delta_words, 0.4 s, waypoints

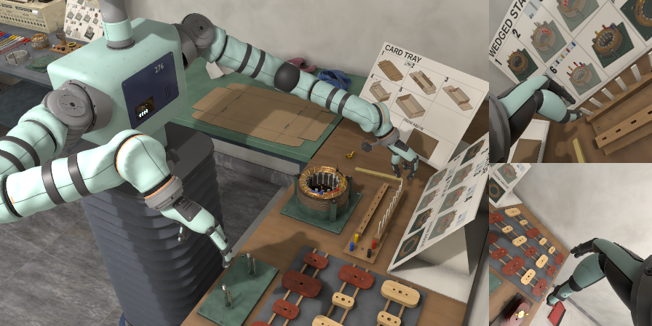R -112 600 541, 0 100 0, 85 0 -52, 81, tips 13 -10 103, 18 89 104, 3 90 105. L 402 879 1037, 5 100 -3, -90 6 44, 7, tips 12 -26 105, 13 -54 106, 5 -37 62. Base. Camera 1765, -4 61 79, 100 7 0

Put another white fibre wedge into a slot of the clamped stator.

R right 0 tipaway 0t500500500 L left 1 down 8 near 1 tipaway 0 close 7t500494500i501506500m500500499 B500500500
